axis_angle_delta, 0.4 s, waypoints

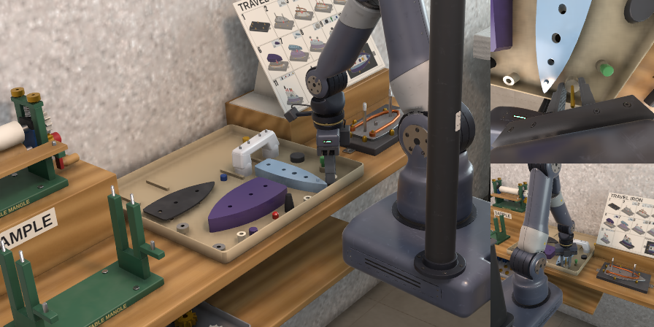R 335 -2 26, 0 -1 -100, 63 -77 0, 27. Base. Camera -758 1189 850, 68 -59 -44, -68 -73 -8

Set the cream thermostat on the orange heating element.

position: -0.2 -0.6 4.3; gripper: 1.6
base: 0.0 0.0 0.0
